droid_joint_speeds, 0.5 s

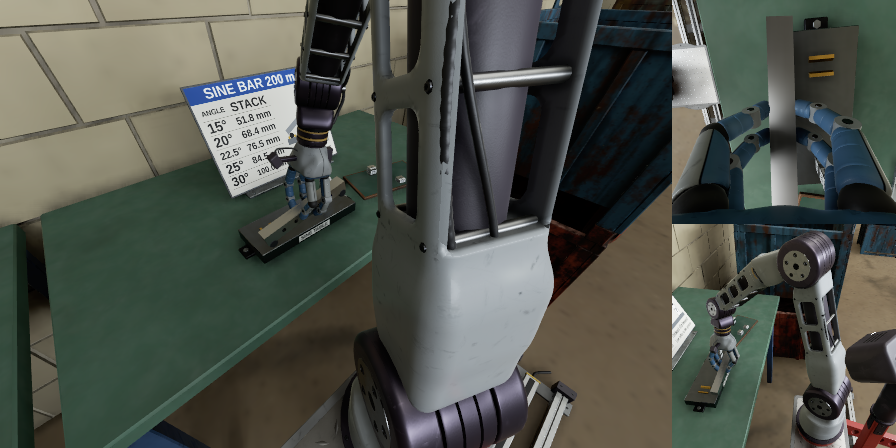R joints 25 12 122 14 50 -30, 683 -131 109, 2 19 -98, 100 -6 1, 21, tips 18 -20 146, 18 17 146, -18 17 146, -18 -20 146. Torso joints 382. Camera 285 134 480, 55 -50 -67, -67 -74 0

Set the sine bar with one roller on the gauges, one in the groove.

[-0.15, 0.15, -0.27, -0.32, 0.01, 0.27, 0.95, 0.000, 0.000, 0.000, 0.000, 0.000, 0.000, 0.000, 0.000, 0.000, 0.000, 0.000, 0.000, 0.000]
